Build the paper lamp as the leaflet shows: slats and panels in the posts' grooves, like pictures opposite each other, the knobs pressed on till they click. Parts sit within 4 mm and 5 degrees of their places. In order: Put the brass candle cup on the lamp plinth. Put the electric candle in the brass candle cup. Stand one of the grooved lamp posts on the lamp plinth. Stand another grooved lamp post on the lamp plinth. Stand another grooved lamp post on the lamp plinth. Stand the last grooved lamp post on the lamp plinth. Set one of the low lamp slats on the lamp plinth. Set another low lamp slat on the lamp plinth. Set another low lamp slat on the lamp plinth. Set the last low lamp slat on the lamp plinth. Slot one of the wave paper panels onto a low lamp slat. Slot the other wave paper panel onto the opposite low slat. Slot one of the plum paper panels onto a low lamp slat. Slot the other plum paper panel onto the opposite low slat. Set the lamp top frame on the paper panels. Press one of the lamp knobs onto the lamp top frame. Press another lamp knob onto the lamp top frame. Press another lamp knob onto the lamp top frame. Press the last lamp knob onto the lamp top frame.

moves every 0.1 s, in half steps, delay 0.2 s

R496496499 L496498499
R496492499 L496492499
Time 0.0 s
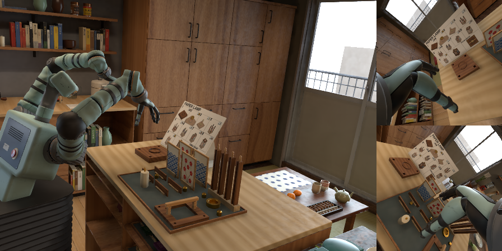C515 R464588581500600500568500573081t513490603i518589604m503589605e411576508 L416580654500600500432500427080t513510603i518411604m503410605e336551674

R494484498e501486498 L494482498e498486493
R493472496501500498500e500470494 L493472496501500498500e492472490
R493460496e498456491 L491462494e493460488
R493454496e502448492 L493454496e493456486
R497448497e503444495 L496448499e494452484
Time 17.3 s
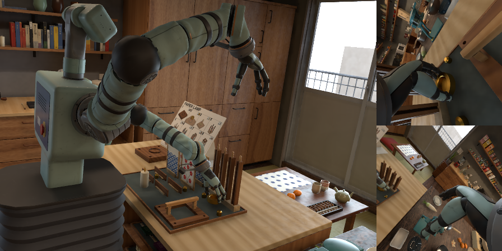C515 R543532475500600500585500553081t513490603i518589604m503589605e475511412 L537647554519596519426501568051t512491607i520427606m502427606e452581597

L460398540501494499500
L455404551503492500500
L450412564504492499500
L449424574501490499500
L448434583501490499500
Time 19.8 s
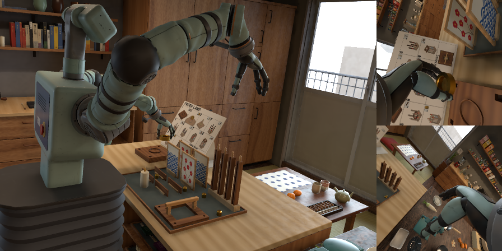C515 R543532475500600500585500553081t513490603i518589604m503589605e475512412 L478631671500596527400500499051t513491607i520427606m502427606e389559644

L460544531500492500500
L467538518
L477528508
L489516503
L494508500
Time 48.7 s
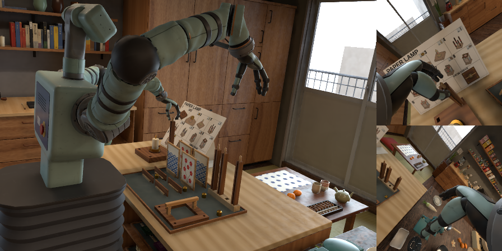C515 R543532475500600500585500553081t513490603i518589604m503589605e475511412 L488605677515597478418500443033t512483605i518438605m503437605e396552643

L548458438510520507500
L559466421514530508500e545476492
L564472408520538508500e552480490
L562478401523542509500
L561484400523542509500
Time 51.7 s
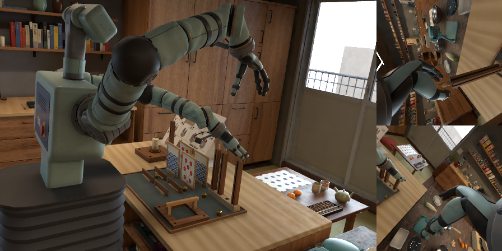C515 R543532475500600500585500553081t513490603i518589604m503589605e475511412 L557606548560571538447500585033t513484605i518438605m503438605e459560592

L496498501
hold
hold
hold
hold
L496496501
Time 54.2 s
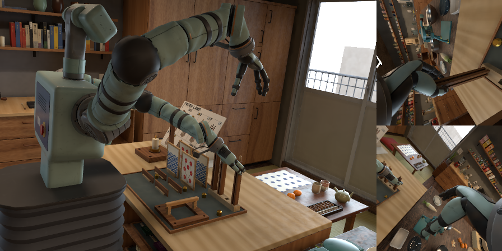C515 R543532475500600500585500553081t513490603i518589604m503589605e475511412 L557620549560571538446500584016t513473605i519443606m503445605e459569589

Lt500487496i499505499
Lt499486496
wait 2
L497484500
L496468501
L496450501
L494434500
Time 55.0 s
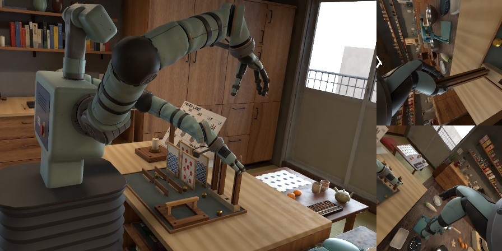C515 R543532475500600500585500553081t513490603i518589604m503589605e475511412 L557619549560571538446500584014t512471605i519444606m503445606e459568590

L486412500
L475394503e490432533
L459390513e480426545
L443396520e473432552
L431406532499496501500e460434559
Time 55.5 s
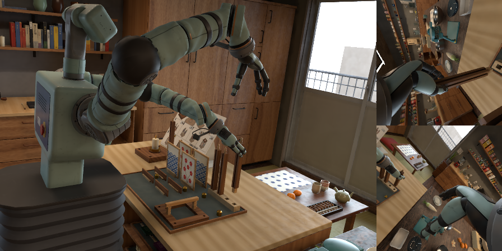C515 R543532475500600500585500553081t513490603i518589604m503589605e475511412 L554599549560571538447500585014t512471605i518443606m503445606e458556596

L424416545497490503500e453442561
L421426554497482503500e450446555
L419442564497474506500e446448551
L419450572497468506500
L422456578496466504500
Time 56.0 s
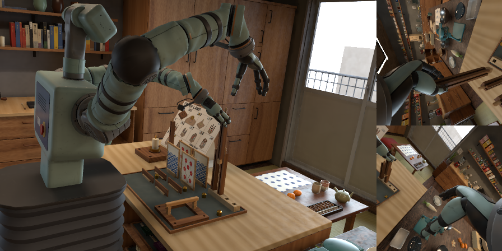C515 R543532475500600500585500553081t513490603i518589604m503589605e475512412 L537575559557571541441501580014t512471605i518443606m503445606e447539613

L422468583496466504500
L425474589497466506500
L428480595496466504500
L431484598497466503500
L435490599497466503500
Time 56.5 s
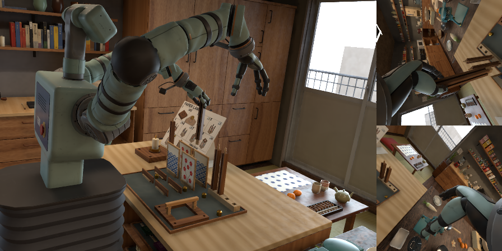C515 R543532475500600500585500553081t513490603i518589604m503589605e475512412 L516565582540575553419501559014t512471605i518443606m503445606e429528626

L436494600497466503500
L439498603499466504500
L442502606500466503500
L445506606500466500500e438502514
L448510606500466500500e443506511
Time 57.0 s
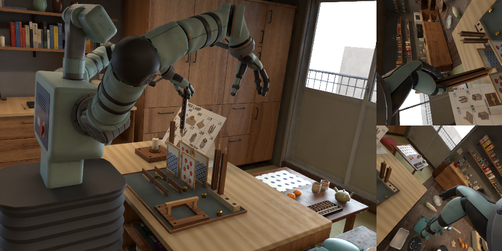C515 R543532475500600500585500553081t513490603i518589604m503589605e475512412 L499563610521577561405501532014t512471605i518443606m503445606e409526635

L450512606501466501500e448508510
L452516607501468501500
L455518607503468500500
L457522607503468500500
L460526607504468501500
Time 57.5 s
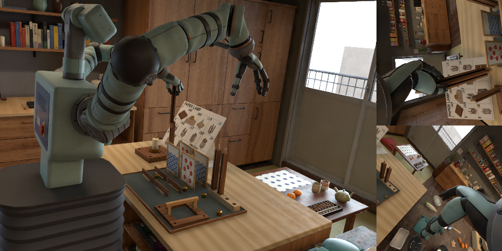C515 R543532475500600500585500553081t513490603i518589604m503589605e475512412 L486566640501577564400500502014t512471605i518443606m503445606e393528639

L465530606504468501500
L467538606504468501500
L470544603506470500500
L473552600507470501500e520522506
L476560595507470501500
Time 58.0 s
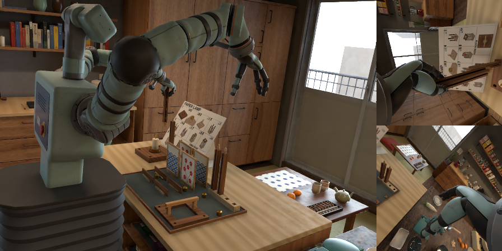C515 R543532475500600500585500553081t513490603i518589604m503589605e475512412 L476575670481575563404500471014t512471605i518443606m503445606e389533641

L480568585507472501500
L484578575506476503500
L490578555504482501500
L493576538504488501500
L496566521
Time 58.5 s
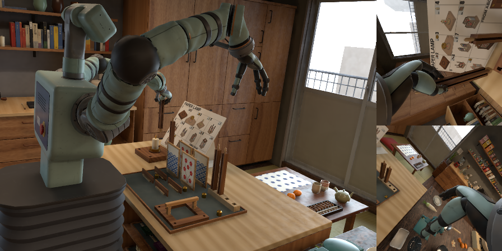C515 R543532475500600500585500553081t513490603i518589604m503589605e475511412 L471593696463572559415500447014t512471605i518443606m503445606e397542642

L497556508
L499540501
L499524499
L499512499
L499506499
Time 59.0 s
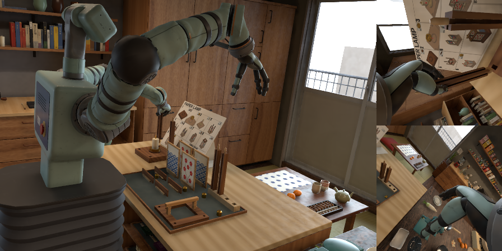C515 R543532475500600500585500553081t513490603i518589604m503589605e475511412 L470610702459570558418500442014t512471605i518443606m503445606e403552642

hold
hold
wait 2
L499496499
L500496497e511496500
hold
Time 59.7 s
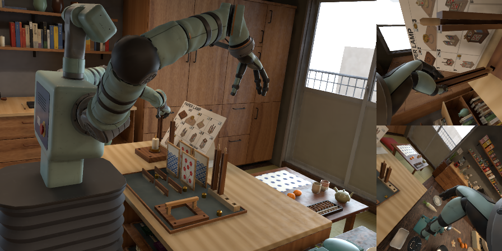C515 R543532475500600500585500553081t513490603i518589604m503589605e475511412 L470613702459570558418500442014t512471605i518443606m503445606e403553642

hold
hold
L497498497500504500500
L497500497501508499500
L497502497501510499500
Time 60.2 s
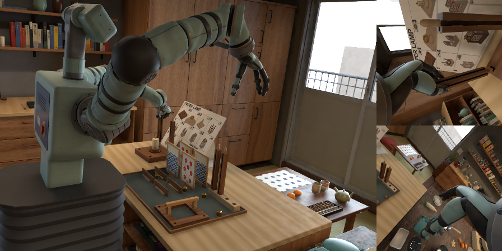C515 R543532475500600500585500553081t513490603i518589604m503589605e475512412 L470612702459570558418500442014t512471605i518443606m503445606e404552642

L497502497499510499500
hold
L497498500500502500500
hold
hold
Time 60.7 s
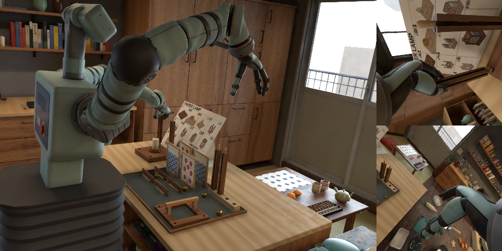C515 R543532475500600500585500553081t513490603i518589604m503589605e475512412 L470613701464571561414501449014t512471605i518443606m503445606e401552642

hold
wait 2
L497498497
hold
L499502499
L499504499
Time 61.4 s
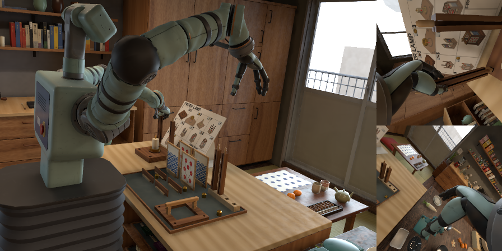C515 R543532475500600500585500553081t513490603i518589604m503589605e475512412 L470614701464571561414501449014t512471605i518443606m503445606e401552642

L499506499
L499510499
L499512499
L499512499500502500500
L497512497
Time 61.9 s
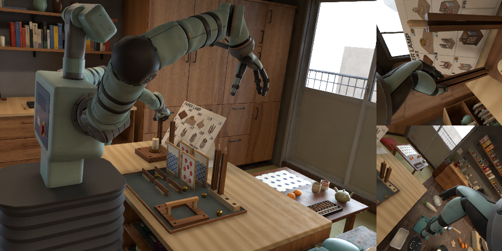C515 R543532475500600500585500553081t513490603i518589604m503589605e475512412 L470617702464571561414501449014t512471605i518443606m503445606e401553642

L497510497
L499506499
L499502499
hold
hold
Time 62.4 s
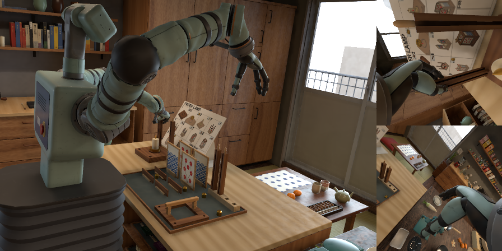C515 R543532475500600500585500553081t513490603i518589604m503589605e475512412 L470620701465571561414500450014t512471605i518443606m503445606e402555642

Lt500493498i500503499m500504499
L499496499t500499500i500501500m500501500
L499494499t500501500i500499500m500499500
Lt500502500i500498500m500498500
Lt500502500i500497500m500497500
L497494500t500502500i500497500m500497500
L499478499t500510499i500493499m500493499
L499462499t500511499i499493499m501492499
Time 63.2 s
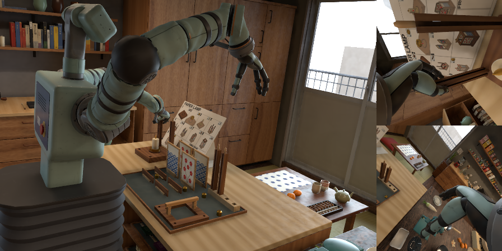C515 R543532475500600500585500553081t513490603i518589604m503589605e475512412 L470620701464571561414500450019t512474606i519441606m502442606e402555642

L499456499i499496499m501495499
L500454497i499500500m501500500
L507456490i500502500
L517464477
L534464460e521482496
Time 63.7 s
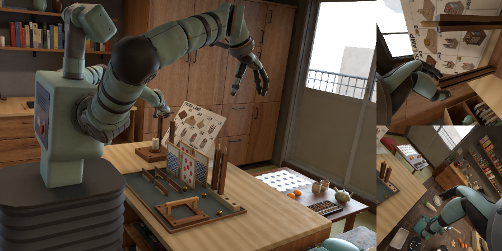C515 R543532475500600500585500553081t513490603i518589604m503589605e475512412 L470611701465570561414501450037t512485605i518435605m503435605e400551643

L548464443499500499500e531484494
L559464426496500496500e537484492
L565466415492498494500
L567468408487498493500
L565472407486500492500
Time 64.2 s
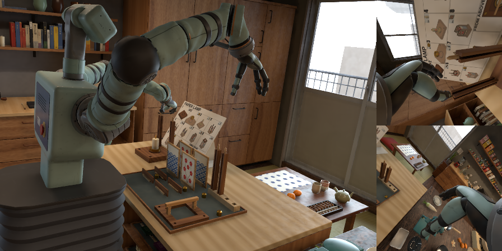C515 R543532475500600500585500553081t513490603i518589604m503589605e475512412 L481602688466572560414501450036t512485605i518436605m504437605e405546641

L565474407486500492500
L562474407486498492500e557484477
L561478405484498490500
L559480404484500490500
L558480402486500492500
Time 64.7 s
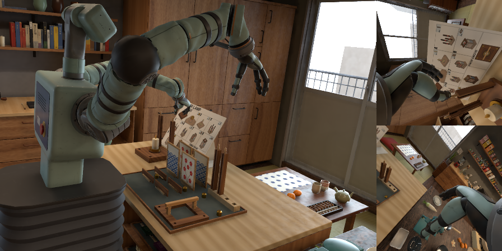C515 R543532475500600500585500553081t513490603i518589604m503589605e475512412 L499595662471581550414501449036t512485605i518436605m504437605e419543636

L557482401487500490500
L554486401487498490500
L554488401486498492500
L552492400486500492500
L551494398486500492500e557496449
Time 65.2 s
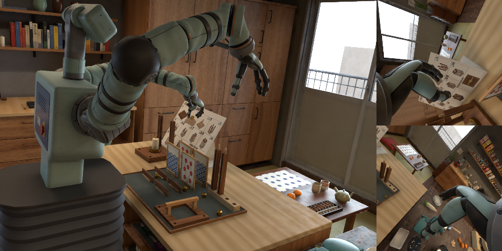C515 R543532475500600500585500553081t513490603i518589604m503589605e475512412 L515591634477590538415501448036t512485605i518436605m504437605e433541627

L548496398487500490500
L548500398487500490500
L547506400489500492500
L544512402492500494500
L537516412496500496500
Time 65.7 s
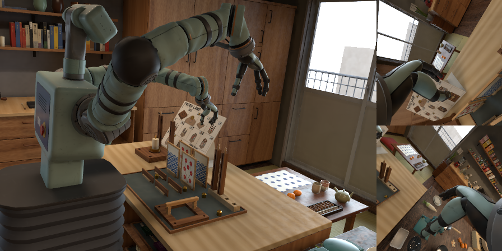C515 R543532475500600500585500553081t513490603i518589604m503589605e475512412 L529591604484595526415500447036t512485605i518436605m504437605e448541612

L530520425
L524524442
L518524456
L509522475
L501518490
